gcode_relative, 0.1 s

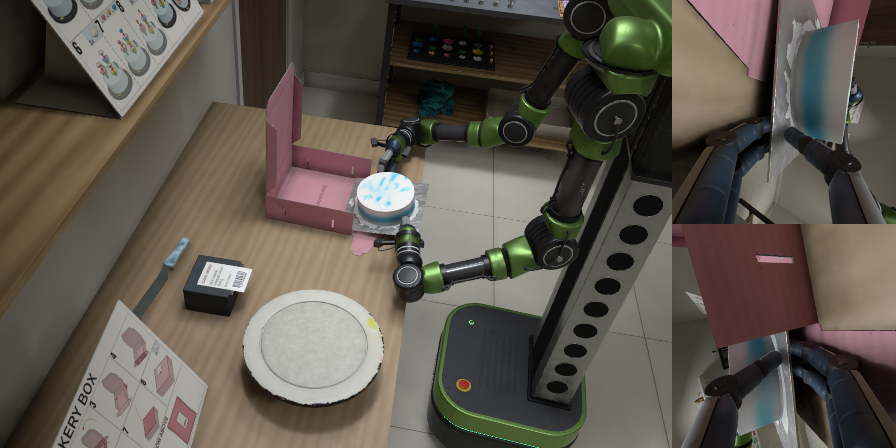R 534 -97 32, 22 86 -47, -12 -45 -88, 3, tips 0 -11 145, 12 11 148, -12 9 147. L 429 99 33, 18 -87 -47, 10 -45 88, 3, tips 0 9 145, 12 -13 148, -12 -10 147. Base. Camera 358 1401 1221, 14 -72 -68, -97 -24 5

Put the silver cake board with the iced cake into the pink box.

T1 G91 G1 X-0.2 Y-0.4 Z-0.2 A-0.5 B0.1 C0.3 S2.4
T1 M100 (thumb) 0.0 -2.5 0.2
T1 M100 (index) 0.0 3.4 0.6
T1 M100 (middle) 0.0 2.8 0.4
T2 G91 G1 X0.2 Y0.4 Z-0.4 A0.6 B0.5 C-0.1 S4.1
T2 M100 (thumb) 0.0 2.2 0.2
T2 M100 (index) 0.0 -2.4 0.7
T2 M100 (middle) 0.0 -1.8 -0.3
